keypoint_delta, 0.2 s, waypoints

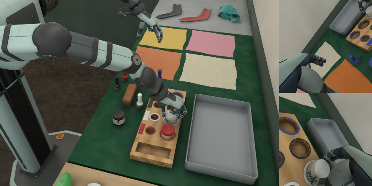R 112 625 593, 0 100 -1, 100 0 -2, 38, tips 13 13 105, 20 64 105, 5 64 105, -9 36 47. L 37 500 931, 0 100 0, -96 0 28, 81, tips 13 11 103, 20 -89 104, 5 -89 105, -9 -34 56. Base. Camera 681, 0 66 75, 100 1 0

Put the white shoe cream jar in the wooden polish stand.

R501505499514500500484500501t501519496i499490499m500491498r500500500 L500500500500500500500500500t500500500i500500500m500500500r500500500 B500500500
